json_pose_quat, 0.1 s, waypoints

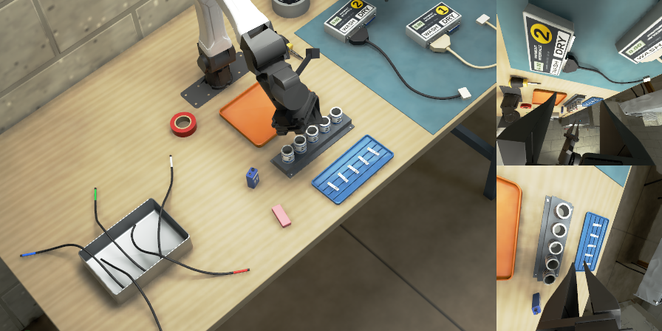R 395 -283 122, 37 19 -91, 79 44 42, 16. L 220 73 129, 32 -51 -80, 93 31 17, 75. Camera 1232 -1024 1538, -49 32 -81, 66 75 -10
{"right": {"position": [0.395, -0.283, 0.122], "rotation": [0.115, 0.498, 0.840, 0.181], "gripper": 0.016}, "left": {"position": [0.220, 0.073, 0.129], "rotation": [0.295, 0.576, 0.754, -0.111], "gripper": 0.075}}

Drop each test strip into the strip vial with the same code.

{"right": {"position": [0.415, -0.263, 0.119], "rotation": [0.133, 0.391, 0.899, 0.148]}}
